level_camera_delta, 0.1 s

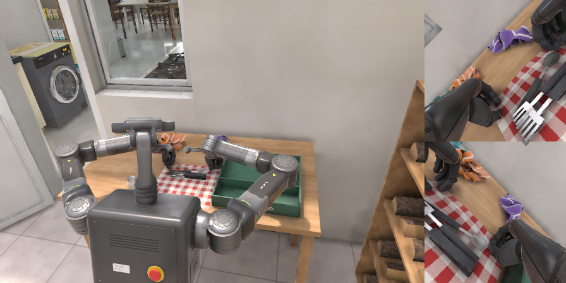R -56 832 1082, 0 100 0, 3 0 100, 0, tips 16 46 120, 21 57 123, 4 60 124, -12 60 121, -28 62 109. L -257 830 1133, 0 100 0, -45 0 -89, 14, tips 15 -33 124, 21 -61 125, 4 -62 125, -12 -61 122, -27 -63 110. Base. Camera 1605, -3 53 85, 100 6 0

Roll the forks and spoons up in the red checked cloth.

R500500497500500500507t499492504i500501502m500498502r500497500l500498500 L498502497500500500486t501485495i500507498m500504498r500504500l500504500 B500500500
